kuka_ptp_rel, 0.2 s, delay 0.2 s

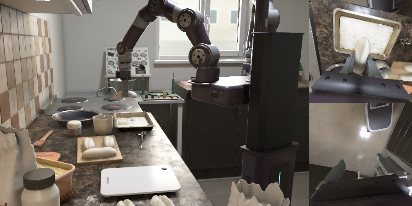R joints 36 -1 29 130 -1 21 -35, 253 -329 172, 1 -1 -100, -1 100 -1, 94. L joints 25 25 28 87 -1 40 43, 437 368 155, 0 1 -100, -93 38 0, 34. Torso joints 839. Base. Camera -895 1025 407, 83 -52 -20, -53 -85 0

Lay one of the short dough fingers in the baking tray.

R: PTP_REL {A1 0.04, A2 -0.07, A3 0.00, A4 0.08, A5 0.03, A6 -0.03, A7 -0.07}
L: PTP_REL {A1 -2.97, A2 4.14, A3 0.22, A4 -2.90, A5 -0.04, A6 -1.47, A7 3.00}
L: GRIP(33.3)
